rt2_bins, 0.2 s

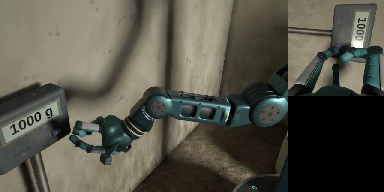R 531 -570 738, 42 -88 -23, -34 -39 86, 10, tips 0 -1 153, 17 10 113, -17 10 113. Camera 875 -83 1187, -69 -52 -50, -60 80 0

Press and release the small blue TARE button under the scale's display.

0 122 159 131 128 128 128 238 128 129 128 128 128 128 128 128 128
